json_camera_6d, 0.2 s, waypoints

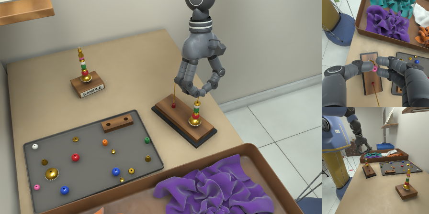R 116 -40 885, 7 90 43, -85 28 -44, 5, tips 0 -15 159, 15 10 159, -15 14 160. Base. Camera 820, 1 -66 -75
{"arm": {"position": [0.116, -0.040, 0.885], "rotation": [0.517, 0.340, -0.785, -0.853, 0.279, -0.440], "gripper": 0.005, "thumb": [0.000, -0.015, 0.159], "index": [0.015, 0.010, 0.159], "middle": [-0.015, 0.014, 0.160]}, "base": [0.000, 0.000, 0.000]}

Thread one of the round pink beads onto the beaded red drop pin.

{"arm": {"position": [0.116, -0.038, 0.889], "rotation": [0.517, 0.340, -0.786, -0.853, 0.279, -0.441], "gripper": 0.001, "thumb": [0.000, -0.013, 0.158], "index": [0.015, 0.010, 0.159], "middle": [-0.015, 0.011, 0.159]}, "base": [0.000, 0.000, 0.000]}
